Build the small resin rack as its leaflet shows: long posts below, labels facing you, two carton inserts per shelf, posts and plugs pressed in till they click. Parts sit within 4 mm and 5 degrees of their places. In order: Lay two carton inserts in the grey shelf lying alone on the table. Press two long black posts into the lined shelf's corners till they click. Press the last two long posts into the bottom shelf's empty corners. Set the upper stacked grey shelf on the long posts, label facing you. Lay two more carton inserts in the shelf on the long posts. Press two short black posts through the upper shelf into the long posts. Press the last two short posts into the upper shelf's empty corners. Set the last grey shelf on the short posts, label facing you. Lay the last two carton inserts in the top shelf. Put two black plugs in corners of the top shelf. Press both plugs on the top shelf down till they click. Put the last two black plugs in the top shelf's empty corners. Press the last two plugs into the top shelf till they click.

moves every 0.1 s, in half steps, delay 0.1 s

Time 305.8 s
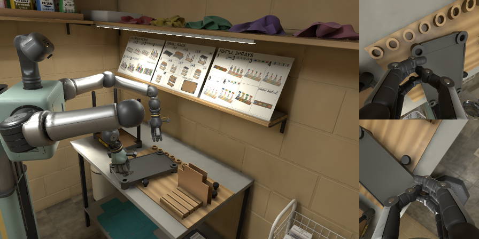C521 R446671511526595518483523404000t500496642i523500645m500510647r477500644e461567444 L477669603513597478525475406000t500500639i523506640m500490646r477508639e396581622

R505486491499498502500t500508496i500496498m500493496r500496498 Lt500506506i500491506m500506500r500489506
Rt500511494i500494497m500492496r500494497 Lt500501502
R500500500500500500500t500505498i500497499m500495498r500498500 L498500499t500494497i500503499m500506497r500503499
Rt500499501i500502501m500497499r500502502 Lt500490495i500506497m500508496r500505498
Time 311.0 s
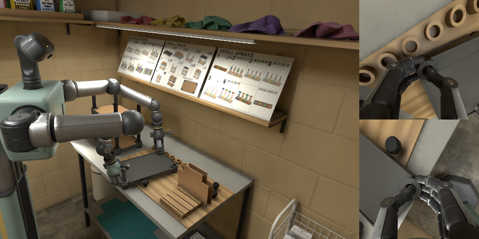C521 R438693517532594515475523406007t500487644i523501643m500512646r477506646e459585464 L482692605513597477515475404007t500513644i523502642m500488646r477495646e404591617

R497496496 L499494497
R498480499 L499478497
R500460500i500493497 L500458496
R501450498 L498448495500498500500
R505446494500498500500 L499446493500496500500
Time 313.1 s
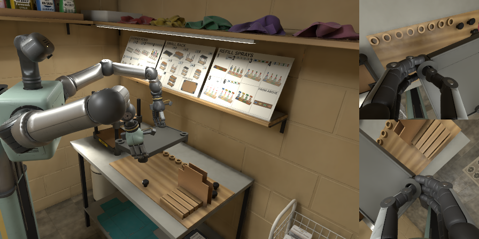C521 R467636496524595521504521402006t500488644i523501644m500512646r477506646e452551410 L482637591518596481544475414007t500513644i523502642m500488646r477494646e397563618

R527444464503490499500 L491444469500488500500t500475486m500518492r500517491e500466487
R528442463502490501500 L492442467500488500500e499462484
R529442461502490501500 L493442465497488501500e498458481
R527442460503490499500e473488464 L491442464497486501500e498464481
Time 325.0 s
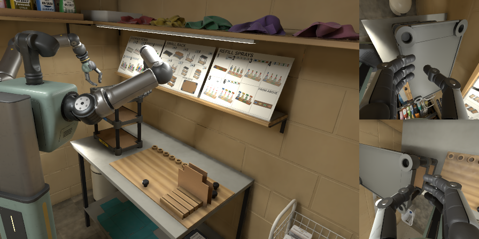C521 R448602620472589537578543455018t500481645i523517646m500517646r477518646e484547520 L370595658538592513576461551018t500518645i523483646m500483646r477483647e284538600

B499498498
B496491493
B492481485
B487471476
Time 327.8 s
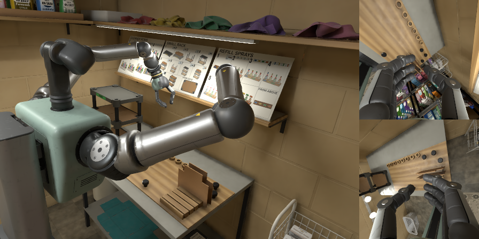C521 R546602496491589545551543425018t500481645i523517646m500517646r477517646e534547391 L492595564540592496591461513018t500518645i523483646m500483646r477483646e389538551

R499544488505524521500t500502500r500499500 L508548479487488491500
R503564481507536530500t500506498i500497499m500498499r500498499 L514572471479482487500
R504576479509544536500t500499500i500501500m500501500r500501500 L517586466474478485500
R502582479510544538500t500503499i500498500m500499500r500499500 L515590465473476482500
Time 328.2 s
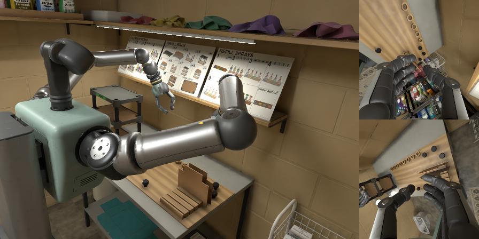C521 R546610495487586550531551420016t500483644i523516646m500516646r477517646e536556386 L494605561545589491587458524016t500518645i523484646m500484646r477484646e386546556

R502582479511544539500t500498501i500500501m500500501r500500501 L514590462473476482500
R501584476511546541500 L515592461471476483500
R501582476509544540500 L517590462471478483500e485580521
R502586474507542544500 L518596460470478485500e489584517
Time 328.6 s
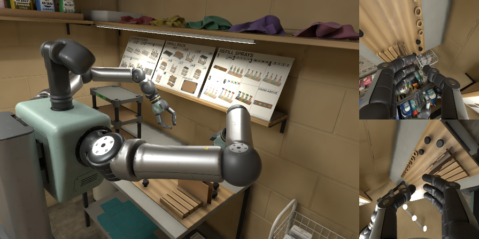C521 R546628491481577561487560421015t500483644i523516647m500516647r477516646e537572373 L498624553558580483575455548016t500517645i523484646m500484646r477484646e381565565

R504584475506538546500 L518592460470480485500
R505586473505538547500 L520594456469480486500
R503582472506536546500 L520592456469480486500
R504582470505534547500e494524481 L520592456470482485500
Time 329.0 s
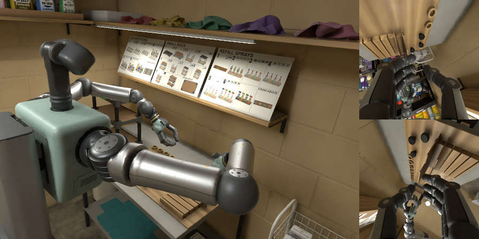C521 R547647485477567571444550434016t500483645i523516647m500516647r477516647e534583364 L503645544569568476562462569016t500517645i523484646m500484646r477484646e379584567

R503580472506534546500e496518491 L519588458470482485500
R500566478505528538500 L515574465474486489500
R498552481503522530500 L510558471479490492500
R498526490504512515500 L505530485489494495500
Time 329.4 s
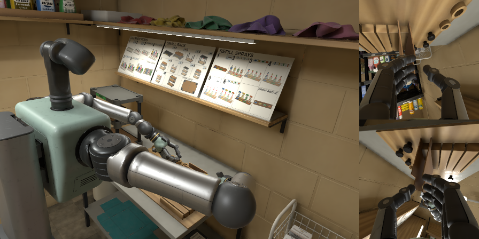C521 R548664480475555579416528453016t500483645i523516647m500516647r477516647e533588361 L508663535578556471549475583016t500517645i523484646m500484646r477484646e379602566

R497506496
R498498499500500500500
hold
R497496501
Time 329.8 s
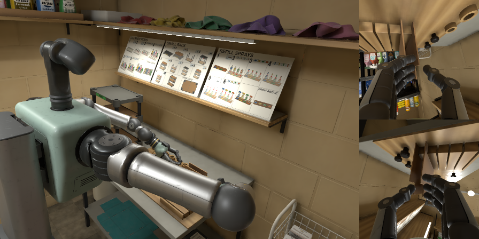C521 R548668478475553581412523458016t500483645i523516647m500516647r477516647e533589361 L509667533580553471546478586016t500517645i523484646m500484646r477484646e379607565

hold
R496496503
L496500500
hold
hold
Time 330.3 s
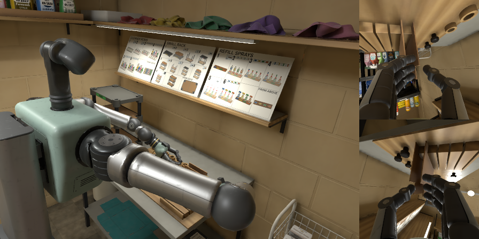C521 R548668479475553581412523458016t500483645i523516647m500516647r477516647e533589361 L509667534580553471546478586016t500517645i523484646m500484646r477484646e379607565

hold
R494506512
R488516523501500498500
R485522530
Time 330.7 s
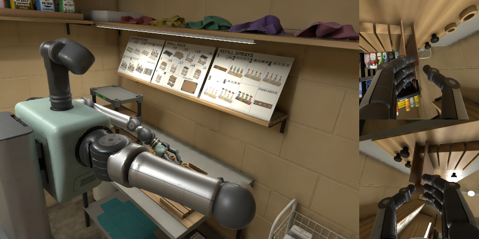C521 R548669481475553581412523458016t500483645i523516647m500516647r477516647e533589362 L509668533580553471546478586016t500517645i523484646m500484646r477484646e379607565

R482524531
R480522526
R478518520
R480516517
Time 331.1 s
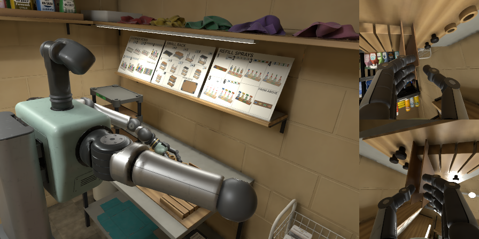C521 R544674487475553581412523458016t500483645i523516647m500516647r477516647e536590369 L509668534580553471546478586016t500517645i523484646m500484646r477484646e379607565

R480514517
R486508511
L497498501
hold
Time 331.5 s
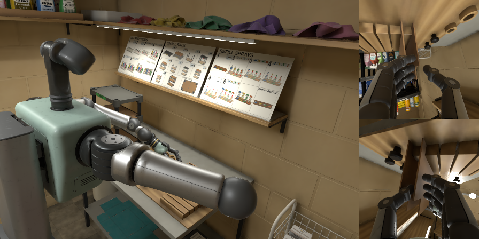C521 R542677490475553581412523458016t500483645i523516647m500516647r477516647e538592372 L509668534580553471546478586016t500517645i523484646m500484646r477484646e379607565

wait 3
R498498499
hold
hold
Rt500503500i500496500m500496500r500496500
Rt500505500i500494500m500495500r500495500
Rm500495500r500495500
Rt500505500i500494500m500494500r500495500
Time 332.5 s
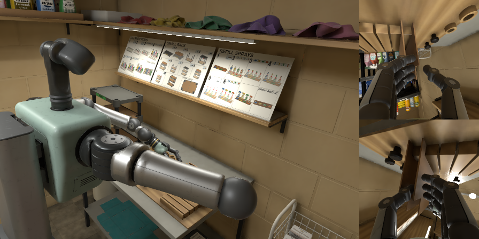C521 R542677490475553581412523458012t500484645i523513647m500514647r477514647e538592372 L509668534580553471546478586016t500517645i523484646m500484646r477484646e379607565

Rt500505500i500494500m500494500r500495500
Rt500505500i500494500m500494500r500495500
Rt500499500i500499499m500497500r500494500
Rt500504498i500496498m500497499r500498499
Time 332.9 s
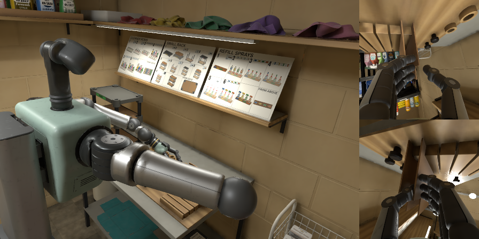C521 R542677490475553581412523458003t500488645i523508648m500509647r477509647e538592372 L509668534580553471546478586016t500517645i523484646m500484646r477484646e379607565

Rt500511495i500494497m500495497r500496498
Rt500517492i500491496m500493496r500495497
R498486499t500517491i500491496m500492496r500493496
R498464499500496500500t500516492
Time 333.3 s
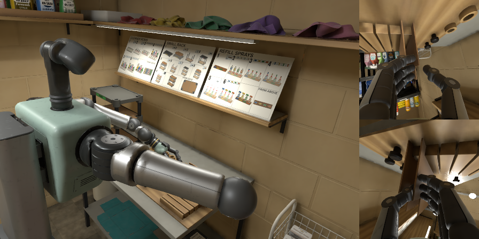C521 R542677490475553581412523458001t500489645i523507647m500507647r477508647e538592372 L509668534580553471546478586016t500517645i523484646m500484646r477484646e379607565

R499458502496490503500
R500472504491480509500
R502486505487472513500
R501490507487470513500
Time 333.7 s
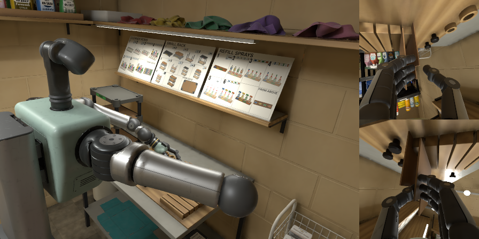C521 R542671490467554577415519450000t500490644i523507647m500507646r477508646e538589373 L509667534580553471546478586016t500517645i523484646m500484646r477485646e379607565

R499490506487470513500
R498488504485472512500
R498478504486472511500
R498462504487470512500t500513494m500491496r500491496
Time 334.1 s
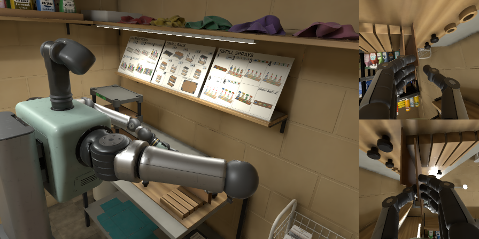C521 R542669490446557562427504432000t500491644i523506646m500507647r477508646e542586386 L509668534580553471546478586016t500517645i523484646m500484646r477485646e379607565

R490462484488478510500
R480472454492492507500
R475484438e491504451 L504506497501498498500
R480490447e493510456 L514518494504496497500
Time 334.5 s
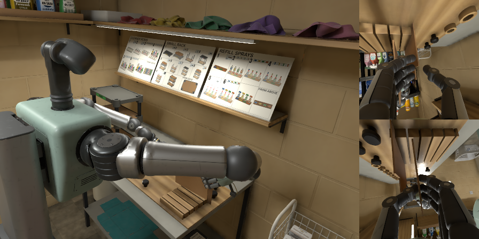C521 R540663486434557548438494422000t500491643i523507647m500507647r477508646e543581392 L509668534580553471546478586016t500517645i523484646m500484646r477485646e379607565

R488496470e497510479 L522528491
R496498491e501504498 L523526489
R496500498 L522524484
L519520480
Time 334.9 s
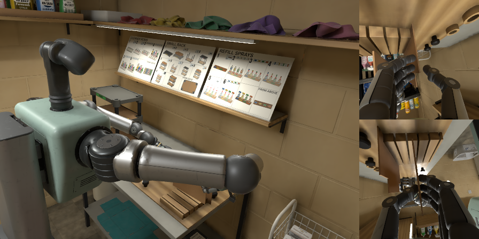C521 R538662479434557548438493422000t500491643i523507647m500507647r477508646e542583385 L514673532581552473545476586016t500517645i523484646m500484646r477484646e384611563

L513514482
hold
hold
L497498501
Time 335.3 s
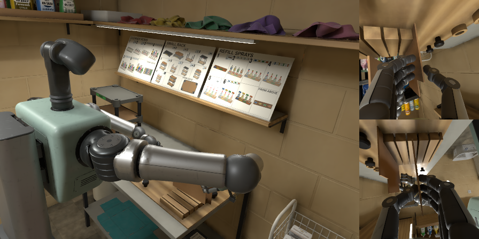C521 R538662478433557548438493422000t500491643i523507647m500507647r477508646e542582385 L517676529581552473544476586016t500517645i523484646m500484646r477484646e388613561

hold
R497498501 Lt500496500i500503500m500503500r500503500
Lt500495500i500504500m500504500r500504500
Rt500512495i500491496m500490496 Lt500495500i500504500m500504500r500505500
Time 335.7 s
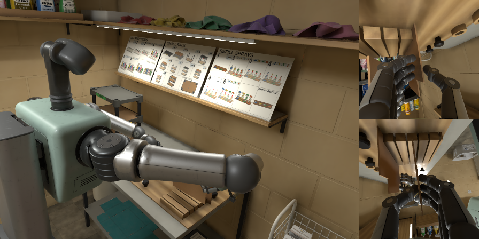C521 R538662479433557548438493422000t500491643i523507647m500507647r477508646e542582385 L517676529581552473544476586015t500517645i523485646m500484646r477485646e388613561

Lt500495500i500504500m500504500r500505500
Lt500495500i500504500m500504500r500505500
Lt500495500i500504500m500504500r500505500
Lt500499500i500504500m500505500r500501500
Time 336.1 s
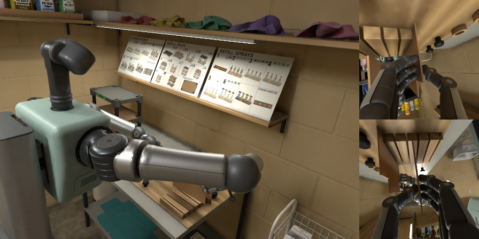C521 R538662479433557548438493422000t500491644i523507647m500507647r477508646e542582385 L517676529581552473544476586005t500512645i523489646m500489646r477490647e388613561

Lt500500499i500505500m500505500r500500499
Lt500497499i500501500m500501500r500502499
Lt500490496i500502498m500502498r500505498
Lt500484493i500504497m500504497r500508497
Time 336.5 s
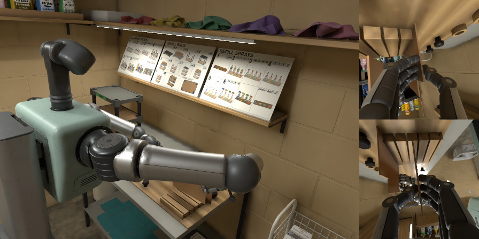C521 R538662479433557548438493422000t500491644i523507647m500507647r477508646e542582385 L517676529581552473544476586003t500512646i523492647m500492647r477491646e388613561

Lt500482491i500507496m500507496r500509496
L498486499t500483492m500508497
L497464501499502502500e504476506
L499458502496510504500r500509497e512464508
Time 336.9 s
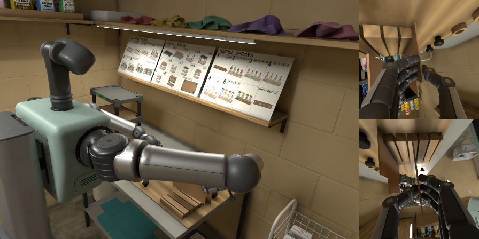C521 R538662479433557548438493422000t500491644i523507647m500507647r477508646e542582385 L517675529581552472545476586000t500510645i523492646m500492646r477492646e388613561

L501472503491520509500i500507498
L501486503488528514500
L503488504486530515500
L503490504487530513500
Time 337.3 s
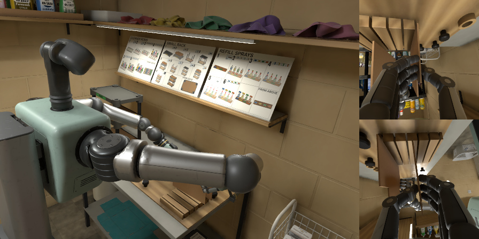C521 R538662479433557548438493422000t500491644i523507647m500507647r477508646e542582385 L518669529570556456560486579000t500508645i523491646m500491646r477492647e392605562

L500490504488530514500t500486493i500508496m500508496r500510495
L501478503488528514500
L502460501488528514500
L501462503490522511500
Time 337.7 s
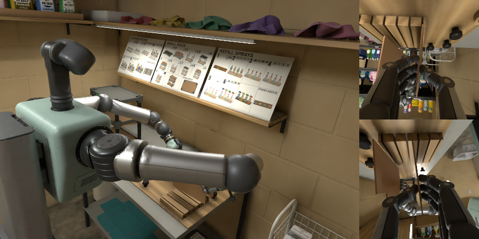C521 R538662479433557548438493422000t500491644i523507647m500507647r477508646e542582385 L518666529552557437577501564000t500507644i523491646m500491646r477492646e405600559

L499478502
Lt500488494i500510496m500509496r500510496
Rt500511496m500489495r500490496
hold
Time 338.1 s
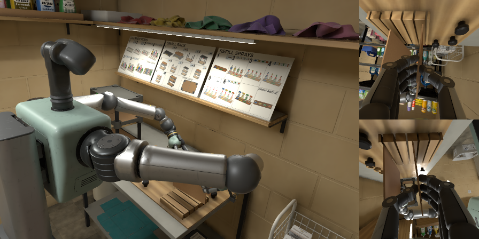C521 R538662479433557548438493422000t500491644i523507647m500507647r477508646e542582385 L518662529545557431581506559000t500507644i523491646m500491646r477492646e412595556

hold
hold
L497498496
hold
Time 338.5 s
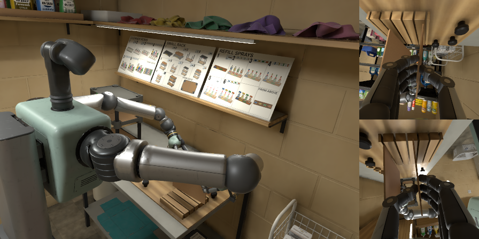C521 R538662479433557548438493422000t500491644i523507647m500507647r477507646e542582385 L519662529546557431581506559000t500507644i523491646m500491646r477492647e412595556

hold
hold
hold
R491480504495514506500 L483482512496488504500
R487460509490528511500 L465464525488474510500
